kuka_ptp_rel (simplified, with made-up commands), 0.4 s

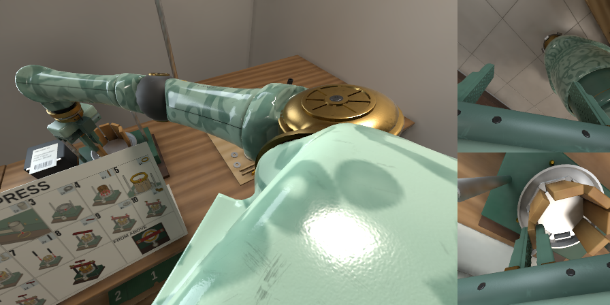R joints 80 14 -66 37 100 -110 45, 636 -224 968, 0 0 -100, 16 -99 0, 9. L joints -36 64 -17 131 52 -78 71, 154 336 781, -1 0 -100, 0 -100 0, 110. Torso joints 376. Base. Head -63 51. Camera 88 -68 1407, 29 -57 -77, -89 -46 0

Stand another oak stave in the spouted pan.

R: PTP_REL {A1 0.03, A2 0.04, A3 0.02, A4 0.08, A5 0.07, A6 -0.14, A7 0.12}
R: GRIP(18.7)
